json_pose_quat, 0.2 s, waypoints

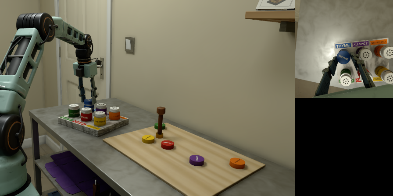R 504 424 102, 14 7 -99, 45 -89 0, 51. Base. Camera -78 -723 450, 62 74 -25, 77 -63 5
{"arm": {"position": [0.504, 0.424, 0.102], "rotation": [0.019, -0.970, -0.230, -0.075], "gripper": 0.051}, "base": [0.000, 0.000, 0.000]}

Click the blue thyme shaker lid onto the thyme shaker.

{"arm": {"position": [0.504, 0.424, 0.103], "rotation": [0.017, -0.970, -0.230, -0.073], "gripper": 0.061}}
